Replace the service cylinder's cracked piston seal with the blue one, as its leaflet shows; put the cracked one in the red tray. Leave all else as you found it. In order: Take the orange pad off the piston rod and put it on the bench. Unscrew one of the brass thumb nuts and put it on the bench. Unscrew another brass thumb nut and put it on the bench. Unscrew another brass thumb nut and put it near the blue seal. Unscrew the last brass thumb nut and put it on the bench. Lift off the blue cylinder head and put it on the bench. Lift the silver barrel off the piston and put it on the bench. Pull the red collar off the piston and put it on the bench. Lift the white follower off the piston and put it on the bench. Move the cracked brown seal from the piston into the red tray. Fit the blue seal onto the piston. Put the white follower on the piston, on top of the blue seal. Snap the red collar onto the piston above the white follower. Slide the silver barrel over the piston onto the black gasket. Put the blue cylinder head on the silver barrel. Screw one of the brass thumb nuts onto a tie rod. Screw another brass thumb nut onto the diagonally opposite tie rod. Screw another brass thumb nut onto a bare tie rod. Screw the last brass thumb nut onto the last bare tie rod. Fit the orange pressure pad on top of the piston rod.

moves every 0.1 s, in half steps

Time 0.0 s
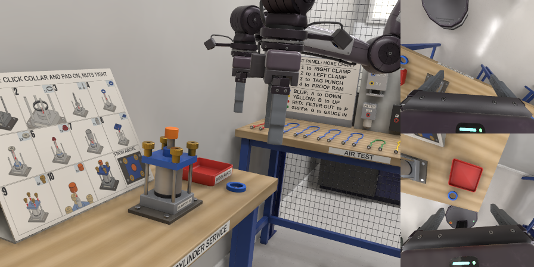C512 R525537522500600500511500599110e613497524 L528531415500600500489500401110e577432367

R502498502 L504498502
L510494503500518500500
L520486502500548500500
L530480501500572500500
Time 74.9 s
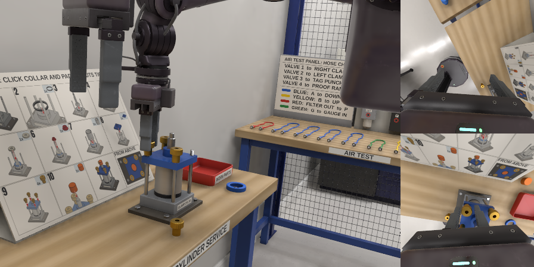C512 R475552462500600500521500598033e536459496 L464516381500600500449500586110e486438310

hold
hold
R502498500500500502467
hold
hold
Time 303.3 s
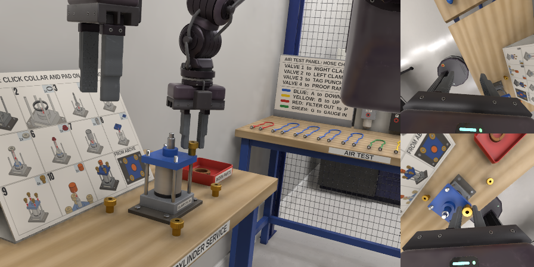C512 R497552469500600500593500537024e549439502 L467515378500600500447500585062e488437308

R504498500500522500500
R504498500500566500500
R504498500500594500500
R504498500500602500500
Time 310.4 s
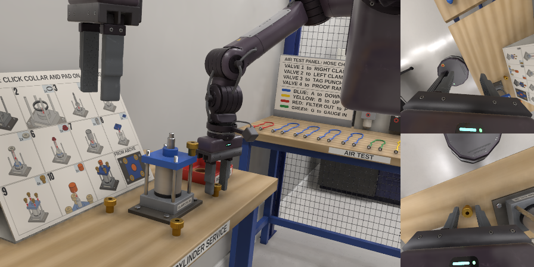C512 R513582488500600500432500427038e565469519 L467515378500600500447500585062e488438308

hold
hold
hold
hold
hold
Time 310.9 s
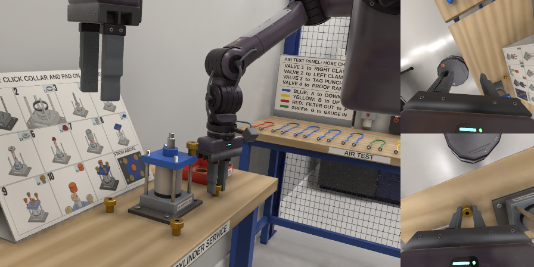C512 R513582488500600500432500427023e565469519 L467515378500600500447500585062e488438308

R502488500
R502470500500494500500
R498442498500462500500
R496418496500428500500
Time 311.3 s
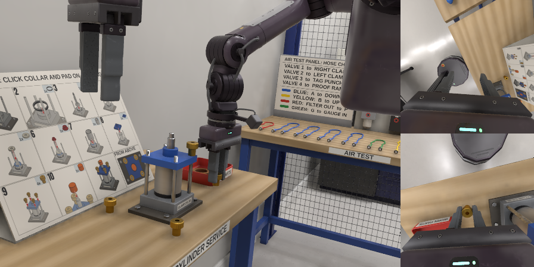C512 R512573488500600500448500414023e566465520 L467515378500600500447500585062e488438308

R493406493500412500500
R487404489500408500500e501436492
R480408482500408500500e487436483
R470412477500406500500e478440476
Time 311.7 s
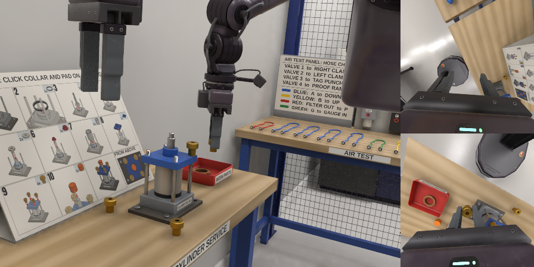C512 R509555486499600500507500400023e567451518 L467515378500600500447500585062e488437308

R458420470500406498500e467448469
R447428463500408500500e455452460
R438442454500408500500e444458451
R430456450500406500500e437464442
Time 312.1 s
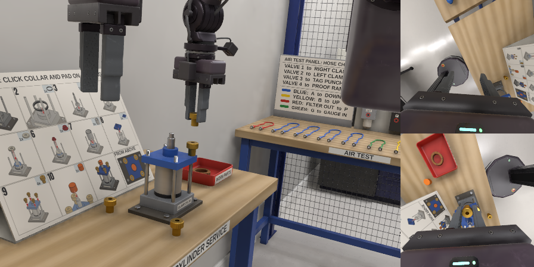C512 R496538477500600500577500437023e558440510 L467515378500600500447500585062e488437308

R426470447500406500500e434472434
R427482445500406502500
R428504447500408502500
R438526456500412500500
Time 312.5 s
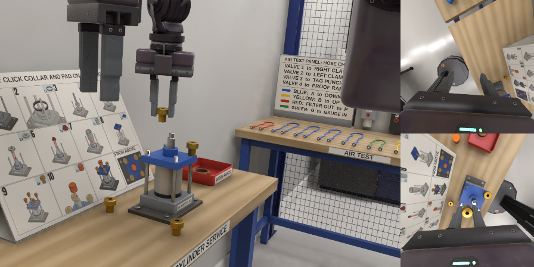C512 R481536466500600500600500494023e544436495 L467515378500600500447500585062e488437308

R460542472500426500500
R483550488500442502500
R498548498498468502500
R504536500498490502500
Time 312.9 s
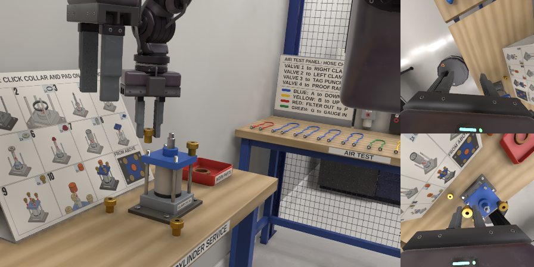C512 R475547462500600500593500538023e537440488 L467515378500600500447500585062e488437308

R504520500
hold
hold
hold
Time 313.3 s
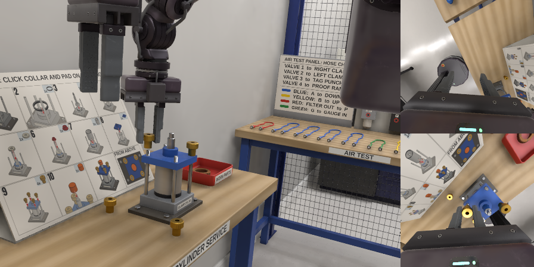C512 R474549462500600500593500538023e536441488 L467515378500600500447500585062e488437308

R504504502
R504510502
R504512502
R504512500502508500500
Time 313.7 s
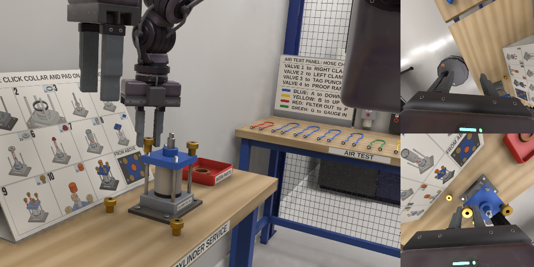C512 R475551462500600500593500537023e535442488 L467515378500600500447500585062e488437308

R504506500502546500500
R502500500500586500500
R502500500500604500500
R502500500500608502500
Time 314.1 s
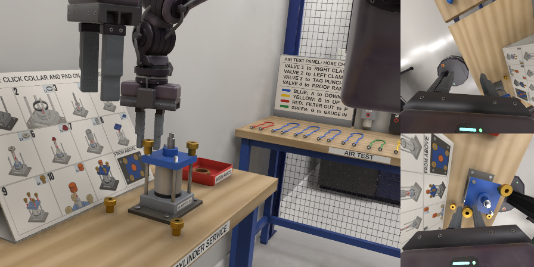C512 R475552462500600500596500474023e535447491 L467515378500600500447500585062e488437308

R502500500500610502500
R502500500500610500500
R502500500500608502500
R502500500500608502500e499526508
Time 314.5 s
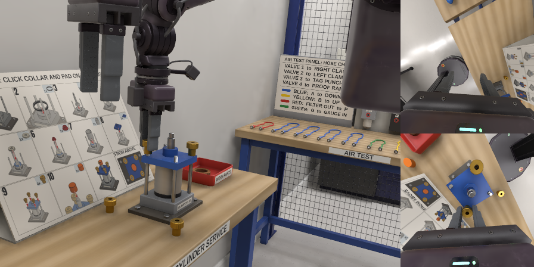C512 R475552462500600500554500416023e536454494 L467515378500600500447500585062e488437308

R502500500500608502500
R502500500500608502500e498510500
R502500502500610500500
R502500502500608500500e496502496
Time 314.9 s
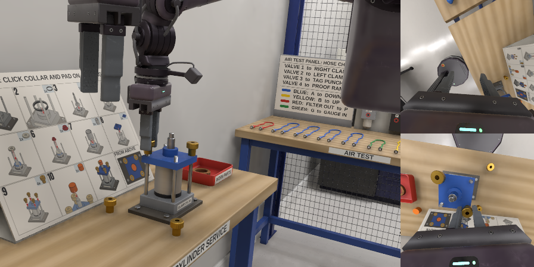C512 R475552462500600500464500407023e536458496 L467515378500600500447500585062e488437308

R502500502500608502500e496500496
R502500502500608500500e496502496
R502500502500610500500e496502496
R502500502500610500500e496502496
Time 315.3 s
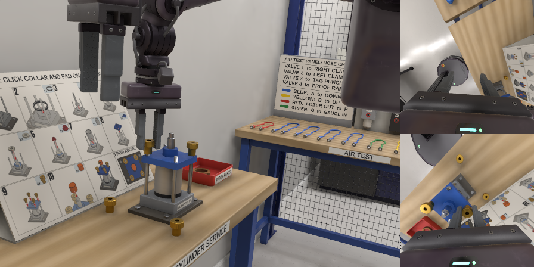C512 R475552462500600500407500464023e536457495 L467515378500600500447500585062e488437308

R502500502500608500500e496502496
R502500502502608500500e496504496
R502500502502608500500e496502496
R502500502500608500500e496500496
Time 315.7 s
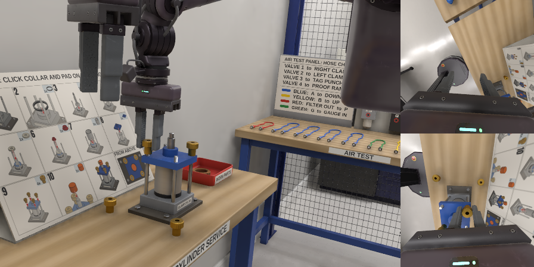C512 R475552462500600500411500545023e536458495 L467515378500600500447500585062e488437308

R502500502500610500500e496500496
R502500502500608500500e496504496
R502500502500608500500e498504498
R502500502500606500500e496502496
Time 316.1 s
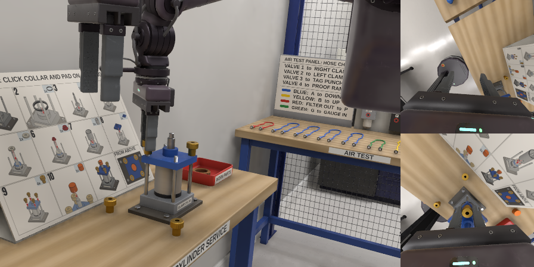C512 R475552462500600500463500593023e536458495 L467515378500600500447500585062e488437308

R502500502500596500500e496502496
R504500502500580500500
R504500502500546500500
R504500502500514500500
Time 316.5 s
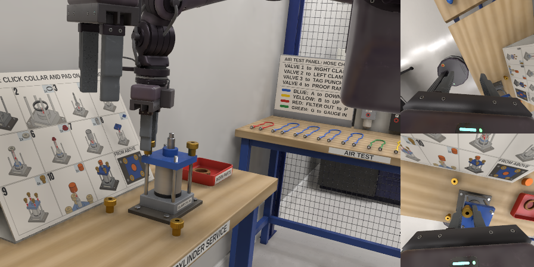C512 R475552462500600500520500598023e536459496 L467515378500600500447500585062e488437308

hold
hold
R502500502500500500510
hold
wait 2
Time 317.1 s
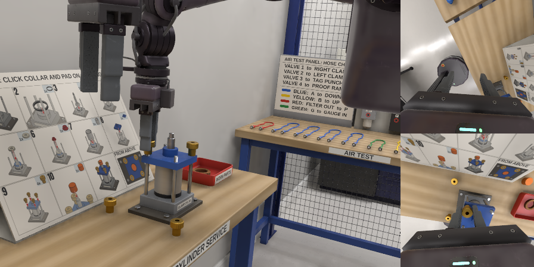C512 R475552462500600500521500598025e536459496 L467515378500600500447500585062e488437308

hold
R504498498
R504498498500474500500e495492491
R504498500500430500500
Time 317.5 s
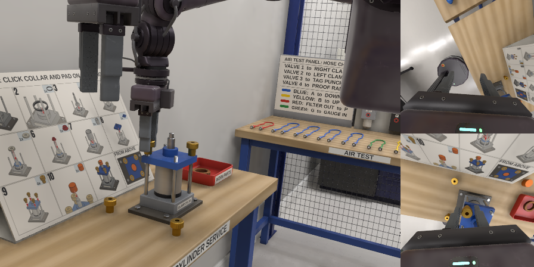C512 R475552462500600500518500598033e536458496 L467515378500600500447500585062e488437308

R504498500500402500500e495476488
R504498500500394500500
R502498500500392502500e495470484
R502498500500390502500
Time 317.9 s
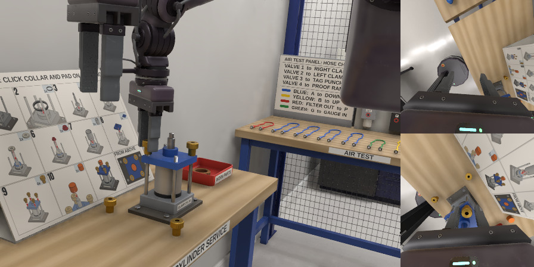C512 R475552462500600500439500579033e536452493 L467515378500600500447500585062e488437308

R504496500500390500500
R504498500500392500500e494472477
R502498500500392500500
R502498500500392500500e495484484
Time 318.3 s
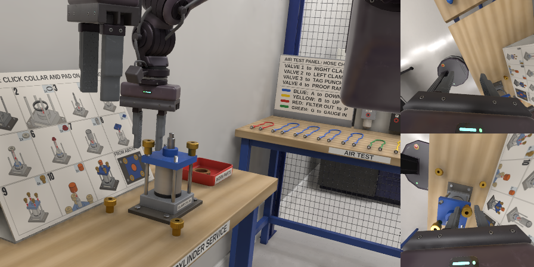C512 R475552462500600500400500507033e535445489 L467515378500600500447500585062e488437308

R504498500500392500500e497498494
R504498502500392500500e498502498
R504498502500392502500e498504500
R504498500500392502500e498500498
